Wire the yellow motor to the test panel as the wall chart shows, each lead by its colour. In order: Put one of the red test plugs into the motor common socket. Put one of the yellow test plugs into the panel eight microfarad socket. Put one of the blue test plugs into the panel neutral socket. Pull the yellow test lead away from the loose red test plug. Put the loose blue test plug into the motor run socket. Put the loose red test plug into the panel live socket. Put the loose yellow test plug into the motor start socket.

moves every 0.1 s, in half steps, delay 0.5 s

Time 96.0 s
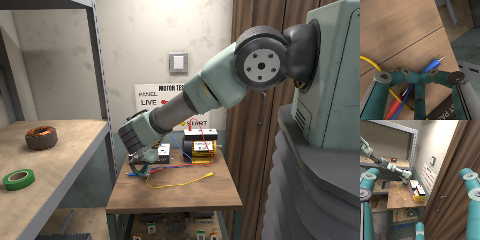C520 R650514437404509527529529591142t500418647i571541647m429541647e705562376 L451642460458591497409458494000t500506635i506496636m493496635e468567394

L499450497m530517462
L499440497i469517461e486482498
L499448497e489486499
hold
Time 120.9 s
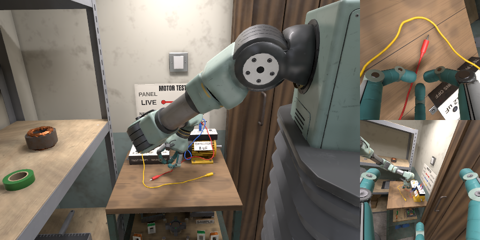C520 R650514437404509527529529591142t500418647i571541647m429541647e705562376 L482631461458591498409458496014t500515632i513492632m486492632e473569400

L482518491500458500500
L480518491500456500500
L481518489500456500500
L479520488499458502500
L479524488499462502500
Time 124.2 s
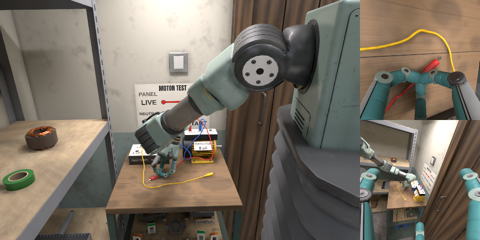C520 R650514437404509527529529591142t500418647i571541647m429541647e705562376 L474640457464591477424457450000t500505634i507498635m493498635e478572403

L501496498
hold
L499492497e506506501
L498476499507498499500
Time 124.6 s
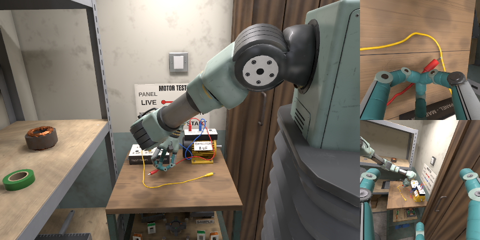C520 R650514437404509527529529591142t500418647i571541647m429541647e705562376 L474633457464591477424457450000t500505634i507498635m493498635e474568403

L497454501514494498500
L494430508528488498500
L488416516537484496500
L481410526548478492500
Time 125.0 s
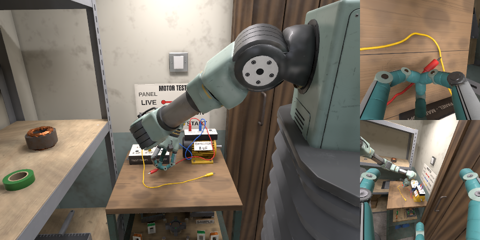C520 R650514437404509527529529591142t500418647i571541647m429541647e705562376 L474633457464591477424457450000t500505634i507498635m493498635e474568404

L474410536555474491500e449458458
L471414544560472486500e456468453
L468420549562472485500
L466428554563472483500
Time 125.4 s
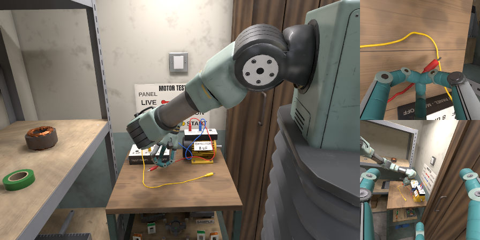C520 R650514437404509527529529591142t500418647i571541647m429541647e705562376 L474626458466593483426463444000t500505634i507498635m493498635e469564400

L464434558562472481500
L463442560561472478500
L461446559561472474500e506532459
L460452561561472474500
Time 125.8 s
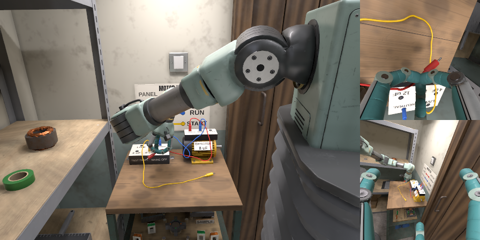C520 R650514437404509527529529591142t500418647i571541647m429541647e705562376 L470614464472596506433485428000t500505634i507498635m493498635e461558393

L458458562560474471500
L458464562559474468500
L457472564560476466500
L459480565558478466500
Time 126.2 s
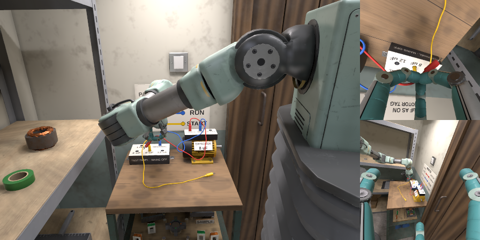C520 R650514437404509527529529591142t500418647i571541647m429541647e705562376 L465604474480592533445517418000t500505634i507498635m493498635e459558386

L458490566559480464500
L457506568555482462500
L458526566554482461500
L463552560544486468500
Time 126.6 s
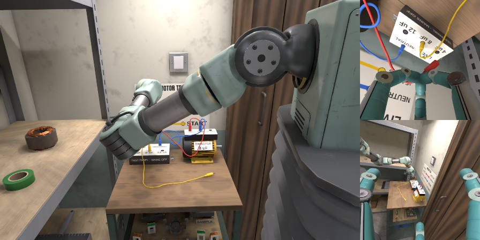C520 R650514437404509527529529591142t500418647i571541647m429541647e705562376 L460598485488581557462550422000t500505634i507498635m493498635e463566382

L471572548533490478500e552536540
L480580533e542526537
L490574517e534520531
L497552507
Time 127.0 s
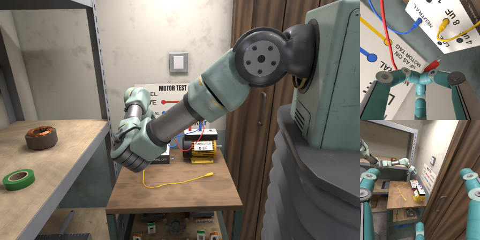C520 R650514437404509527529529591142t500418647i571541647m429541647e705562376 L453596496495563578482576438000t500505634i507498635m493497635e470575383

L500528500
hold
hold
hold
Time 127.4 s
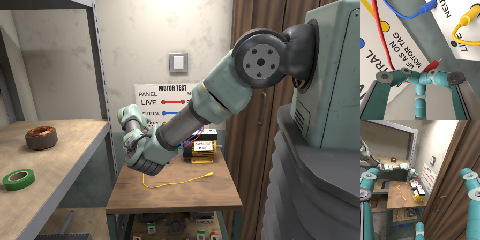C520 R650514437404509527529529591142t500418647i571541647m429541647e705562376 L449605504498550587495587450000t500505634i507498635m493497635e475579387

hold
L502504496495494491500
L502510496492490483500
L502514496
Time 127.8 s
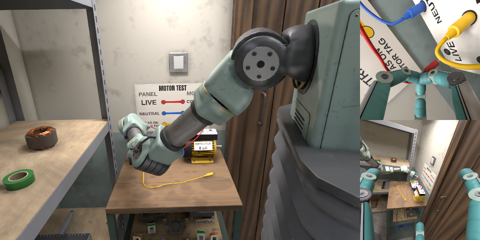C520 R650514437404509527529529591142t500418647i571541647m429541647e705562376 L448612505498548587495587452000t500505634i507498635m493497635e478580389

L502516496
L502516496
L502516496
hold
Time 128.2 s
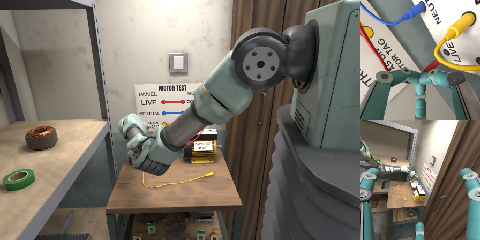C520 R650514437404509527529529591142t500418647i571541647m429541647e705562376 L448613505498550587499587450000t500505634i507498635m493497635e478580389

hold
L501500498
hold
hold
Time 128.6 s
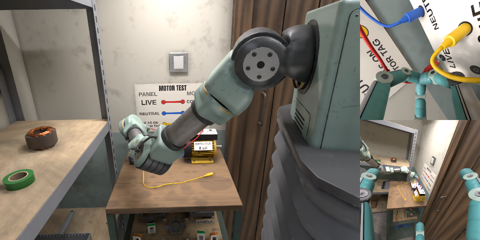C520 R650514437404509527529529591142t500418647i571541647m429541647e705562376 L448616505498552586504586448000t500505634i507498635m493497635e478580390

hold
L501500498492500498500
L501502498481500498500
L502502501470500499500
L502502501461500499500
L499502502456500499500i469517461
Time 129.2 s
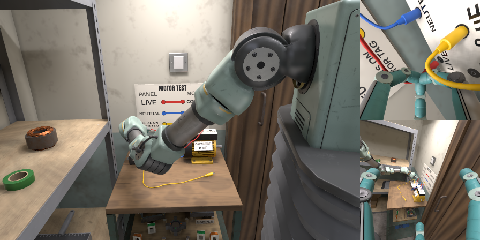C520 R650514437404509527529529591142t500418647i571541647m429541647e705562376 L448617505498552586504586449000t500505634i507498635m493497635e479580390

L500504500453500498500
L498506499450500499500
L498508499453500498500
L499512497465500499500
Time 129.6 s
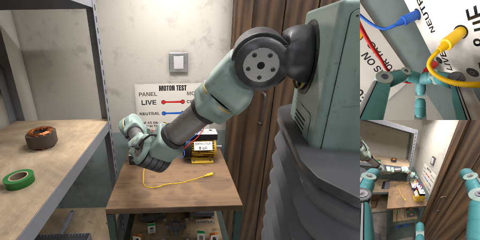C520 R650514437404509527529529591142t500418647i571541647m429541647e705562376 L449617505498559581504581441000t500505634i507497635m493497635e477577393

L498518495
L501526494489500499500
L501532494
L503538495
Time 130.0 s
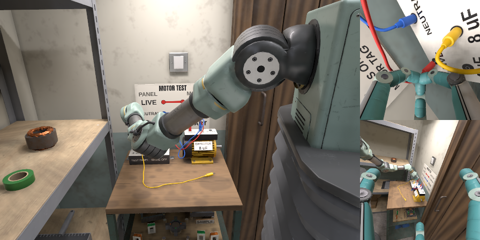C520 R650514437404509527529529591142t500418647i571541647m429541647e705562376 L449618505499576564505564424000t500505634i507497635m493497635e476570403

L503542493
L503540495t500478478i470517465m530517464
Lt500480480i471516468m529516468
Lt500482482i474515472m527515472
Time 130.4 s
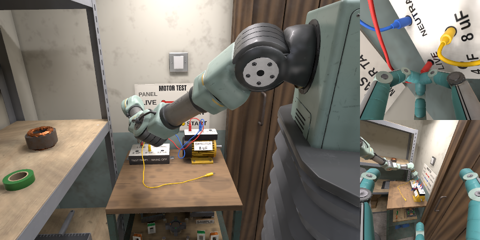C520 R650514437404509527529529591142t500418647i571541647m429541647e705562376 L448619505499583556505556417000t500504634i507497635m493497635e476567407

Lt500484485i476513476m524514476
Lt500486488i479512481m521512481
Lt500489491i482510485m518510485
L503530495t500492493i485509489m515509489
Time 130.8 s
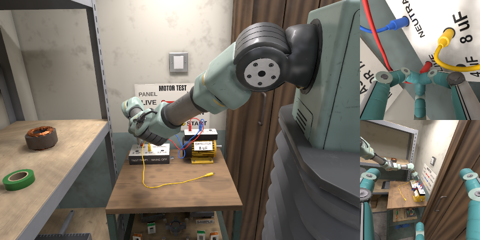C520 R651513436404509527529529591142t500418647i571541647m429541647e705562376 L448621505498583556505556417000t500504634i507497635m493497635e477567408

L503520495t500494496i488507493m512507493
L503508495t500496497i490506495m510506495
L502498496
L502488496
L502484496
L502484496t500494496i490507493m510507493
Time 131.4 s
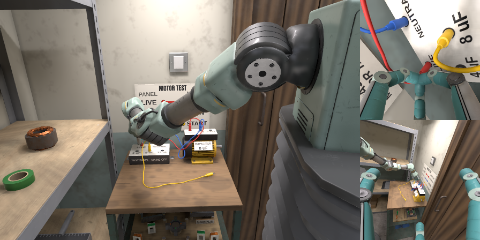C520 R651514436404509527529529591142t500418647i571541647m429541647e705562376 L448621505498583556505556417000t500504633i507496634m493495634e477567408

L502486496t500493495i489507492m511507492
L501488498
Lt500497496i493504494m507504493
Lt500504498i500499496m500499496
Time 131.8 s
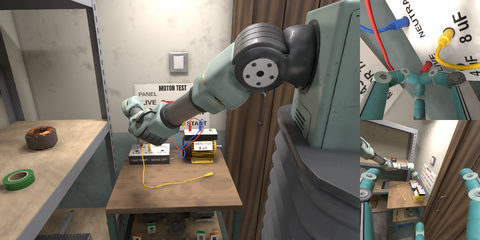C520 R650514437404509527529529591142t500418647i571541647m429541647e705562376 L448620505499584554505554416000t500505634i507496635m493496635e476567408

Lt500508498i506496497m494496497
Lt500508499i507495498
Li507495500m495497500
hold
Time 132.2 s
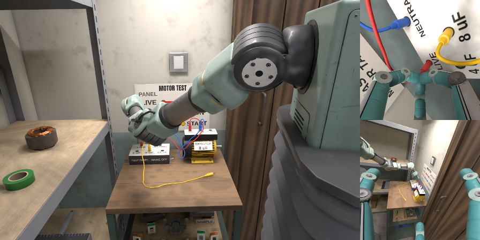C520 R650513437404509527529529591142t500418647i571541647m429541647e705562376 L448619505499584554505554416000t500506634i507497635m493497635e476567407

Li501499500
Lt500504500i503498500m496498500
L503494495t500505500m495497500
L504492491m496498500
